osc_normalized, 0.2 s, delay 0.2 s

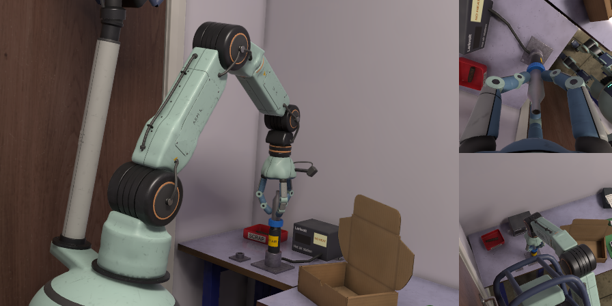R 448 170 161, 1 0 -100, -98 -21 -1, 22, tips 0 -19 146, 18 9 147, -16 8 147. Base. Camera -690 -1282 633, 55 82 -17, 83 -55 6

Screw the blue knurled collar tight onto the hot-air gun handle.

[0.000, 0.000, 0.000, 0.000, 0.000, 0.000, 0.33, 0.000, -0.008, 0.000, 0.008, 0.005, -0.001, 0.004, 0.003, 0.002, 0.000, 0.000, 0.000]
